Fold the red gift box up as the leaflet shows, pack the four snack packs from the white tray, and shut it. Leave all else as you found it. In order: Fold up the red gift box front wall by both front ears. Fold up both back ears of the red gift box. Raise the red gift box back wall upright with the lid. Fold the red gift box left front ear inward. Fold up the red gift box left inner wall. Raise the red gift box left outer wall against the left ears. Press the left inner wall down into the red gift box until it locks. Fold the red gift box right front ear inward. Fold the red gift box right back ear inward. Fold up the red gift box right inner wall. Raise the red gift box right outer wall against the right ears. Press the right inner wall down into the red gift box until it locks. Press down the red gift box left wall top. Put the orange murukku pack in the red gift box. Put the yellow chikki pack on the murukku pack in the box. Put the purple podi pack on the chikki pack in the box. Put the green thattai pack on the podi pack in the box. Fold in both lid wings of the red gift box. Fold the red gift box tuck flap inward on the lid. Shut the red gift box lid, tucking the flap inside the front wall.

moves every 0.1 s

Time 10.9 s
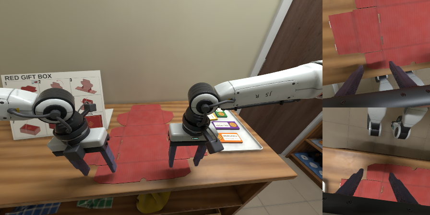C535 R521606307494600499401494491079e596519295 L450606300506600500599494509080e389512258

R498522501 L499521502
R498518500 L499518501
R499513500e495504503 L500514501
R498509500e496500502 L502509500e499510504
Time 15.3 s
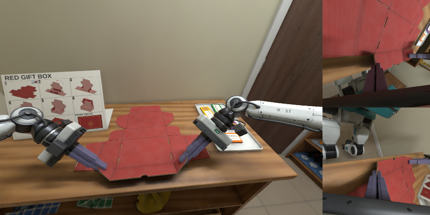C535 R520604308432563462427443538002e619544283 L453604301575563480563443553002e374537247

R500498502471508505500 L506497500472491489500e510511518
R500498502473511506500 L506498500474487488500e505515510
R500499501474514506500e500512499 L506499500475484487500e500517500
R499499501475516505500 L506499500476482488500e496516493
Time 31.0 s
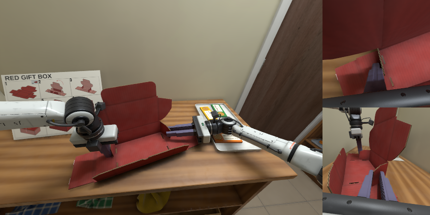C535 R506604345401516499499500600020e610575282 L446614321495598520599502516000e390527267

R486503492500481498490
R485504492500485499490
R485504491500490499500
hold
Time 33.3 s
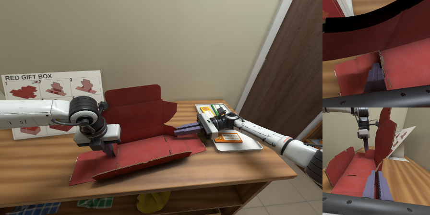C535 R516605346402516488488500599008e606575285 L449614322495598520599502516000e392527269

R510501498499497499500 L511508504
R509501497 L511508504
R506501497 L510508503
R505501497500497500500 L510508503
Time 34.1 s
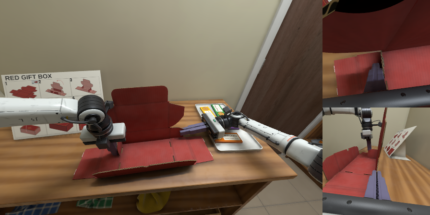C535 R522604345403517486485500599002e608574285 L453614324495598520599502515000e395527271

R499501500
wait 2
L500500499
L495491498501500498500
L493476499503500499500e491486488
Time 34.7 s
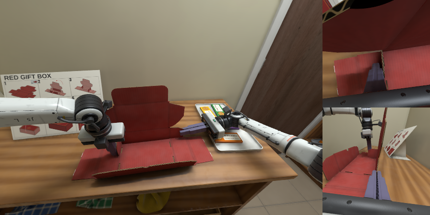C535 R522604345403517485485501599002e607574285 L452612323496598520599501515000e394526269

L495462500506500500500
L500457503507500501500
L504459507506500501500
L511474514
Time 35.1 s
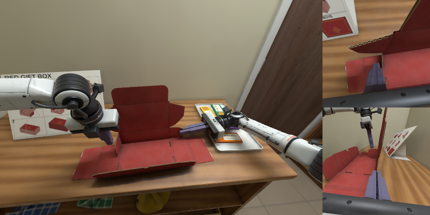C535 R522604345403517485485501599002e608574285 L452595324496595530599500515000e392518265

L516491519501500500500
L512500514
hold
hold
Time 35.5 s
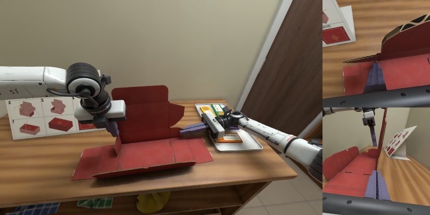C535 R522604345403517485485501599002e607574285 L456592330495595530599500515000e397517269

hold
L500506499
L500510497
L500510498
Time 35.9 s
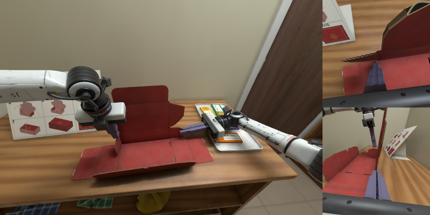C535 R522604345403517485485501599002e607574285 L456594329496595530599500514000e396518269

R500500499 L500508499
L500506500
L500505500
hold
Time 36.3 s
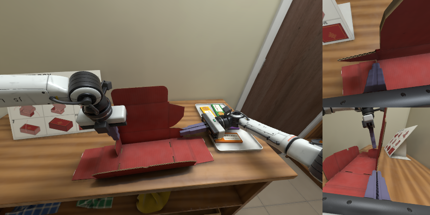C535 R522604344403518485485501599002e608573285 L456596329496595531599500515000e396519269

hold
hold
L500505500
R500500500500500501528 L500506500
hold
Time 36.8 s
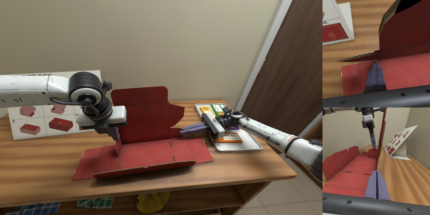C535 R522604344403517485485500599002e608573285 L456597329496595531599500515000e396519269

hold
L499506501
hold
hold
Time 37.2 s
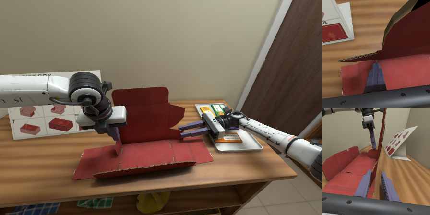C535 R522604344403517485485500599030e608573285 L456597329496595531599500514000e396519269

hold
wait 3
R499501500
R494500498
R488500496
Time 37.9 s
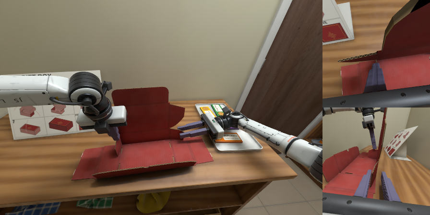C535 R520604344403517485485500599030e608574285 L456597329496595531599500514000e396519269

R480500495
R474500496500500500496e496500503
R470501497
R470500498500500500486
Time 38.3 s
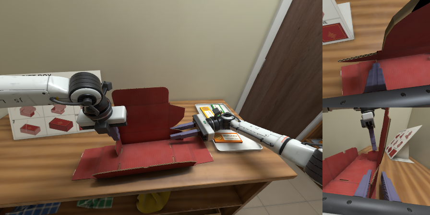C535 R508604342403517485485500599022e606574286 L456597329496595531599500514000e396519269

R475500498
R483501500500500500484
R491502501
R495502500
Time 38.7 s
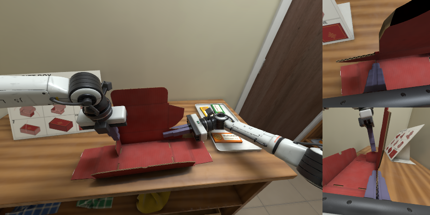C535 R503604342403517485485500599002e603576287 L456597329496595531599500515000e396519269

hold
hold
R497503499
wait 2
R499503499 L499499501
R500503500 L496494498
L483495483498501495500
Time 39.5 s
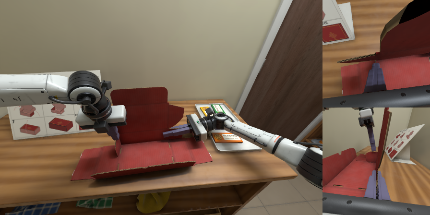C535 R503604341403517485485501599002e603575287 L455596329496595530599500514000e396519269

L469502466495502490500e455509459
L464511458494502488500
L468518457494502488500
L475523454493502488500
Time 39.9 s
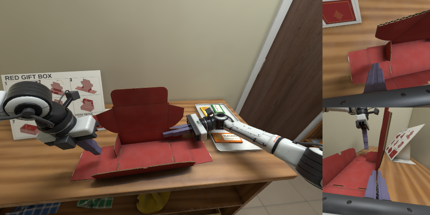C535 R503604342403517485485500599002e603576287 L442600312512596523598484512000e376526248

L483523452493501488500
L499519453493501488500
L516515458492502488500
L533511474492502488500
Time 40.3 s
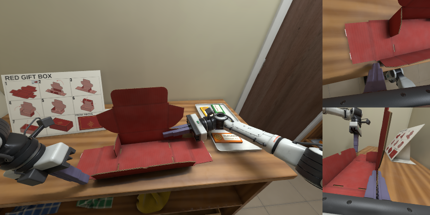C535 R503604342403517485485500599002e603576288 L440607293529595515594469512000e368536230

L541506489493502488500e506498519
L527503500495502493500e506497520
L506501508e502499509
L492500518499500499500e503500508
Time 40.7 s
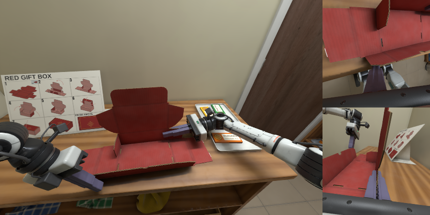C535 R502604342403517485485500599002e603576287 L452610290541591506590458513000e370536236

L487499529e504498511
L493500534499500500500
L503501534499501500500
L516500531498501500500
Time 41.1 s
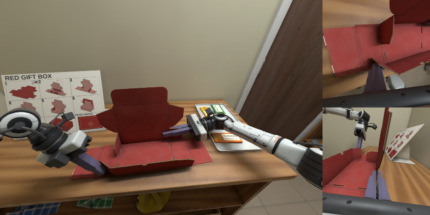C535 R502604342402517486485500599002e603576287 L450610303542591504590458513000e373535245

L525500526
L528500517499500503500
L527500508498500505500
L526500500498500504500e519490522
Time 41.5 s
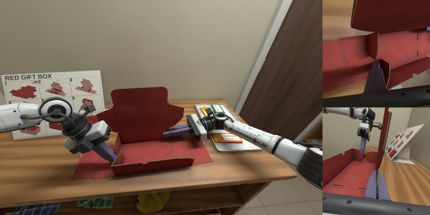C535 R503604342403517485485500599002e603576287 L461610311539592500591462514000e382533259

L524500493499501503500
L519500489499501503500
L512500489
L497501500501500499500
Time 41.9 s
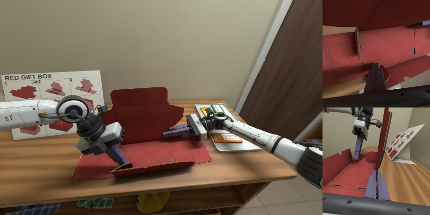C535 R502604342403517484484500599002e603576288 L469610307534594498593466513000e387530264

L483500512501499497500
L475500512501499496500
L473501505502499495500
L472501497503499496500
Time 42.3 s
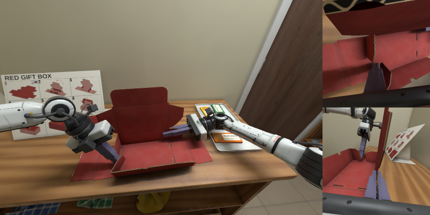C535 R502604342403517485484500599002e603576287 L460610311540592501591460514000e381534258

L471500492
L465498497502499504500e487496478
L459496504502499509540e494491487
L463496506500500513540
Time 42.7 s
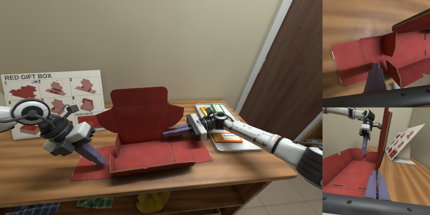C535 R502604342403517485484500599002e603575288 L444609310536593505592464513000e375533248

L470497506499500515540
L474498506498500515540
L476499505498500514540
L479505505498499512540
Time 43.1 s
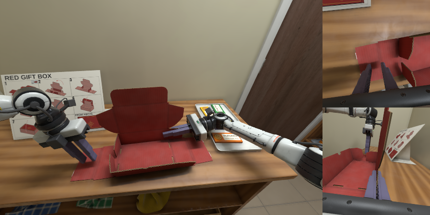C535 R502604342403517485484500599002e603576288 L432608312515599502598485514040e377529251

L483510504499500510540
L491508502
L497503500500500502500
hold
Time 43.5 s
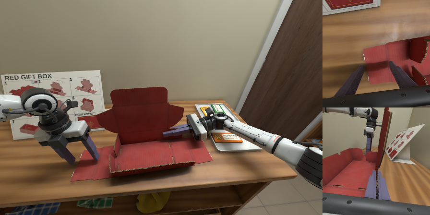C535 R503604342403517485484500599002e603576288 L427611313506600501599494514080e379529253

hold
L501506499500499500500
L502512498
L502511498499499500500
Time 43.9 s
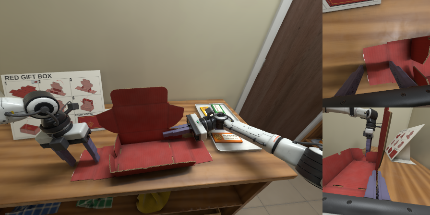C535 R502604342403517485484500599002e603576288 L428613312506600501599494515080e379530254

L504507500
L508504502
L513503502e506498508
L513500502e504497505
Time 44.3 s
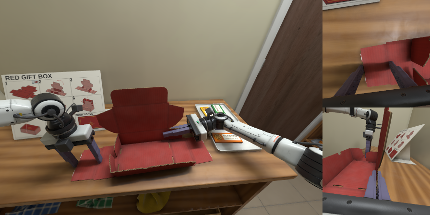C535 R503604342403517485485500599002e603576288 L430615313504600501599496516081e381529256

L508497501e501499501
L505492501501501497500e499496497
L505487501e498496496
L507480502501500497500e499495497
